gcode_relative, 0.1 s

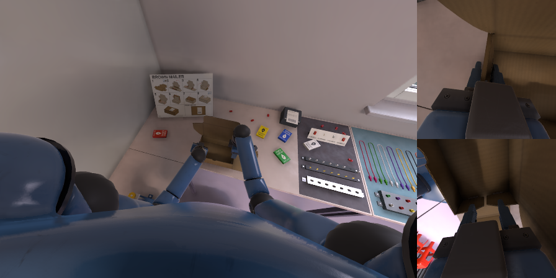R 486 -82 81, 1 0 -100, 100 -10 1, 50. L 516 141 36, 64 13 -76, -9 -97 -24, 25. Base. Camera 91 12 872, 50 8 -86, 17 -99 0

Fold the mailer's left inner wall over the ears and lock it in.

T1 G91 G1 X0.0 Y0.0 Z0.0 A0.0 B0.0 C0.0 S50.3
T2 G91 G1 X-0.2 Y-0.8 Z5.4 A0.0 B-0.2 C0.1 S21.2
